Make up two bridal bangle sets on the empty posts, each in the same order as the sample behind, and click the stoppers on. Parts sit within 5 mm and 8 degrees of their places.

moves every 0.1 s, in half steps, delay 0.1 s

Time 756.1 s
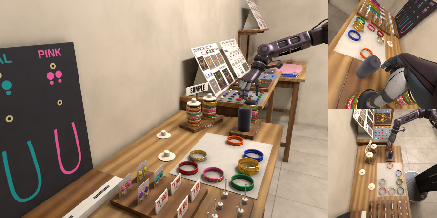C519 R594575502500600500418500443073t512496604i518582605m503582606r490583602l477582589e670510496

R462508391
R461514389
R461518389
R462522391
R464526393
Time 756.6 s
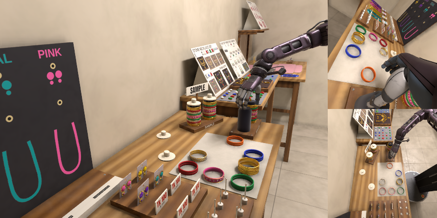C519 R585578476500600500418500443073t513496604i518582605m503582606r490583602l477582589e665512497

R464528391
R464530391e422528505
R462532395e416530502
R462532395500500500500
R464534395
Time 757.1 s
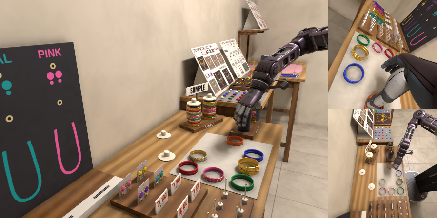C519 R575585450500600500418500442073t513496604i518582605m503582606r490583602l477582589e648518499

R464534393
R464536397
R467536403
R472528420
R480520440
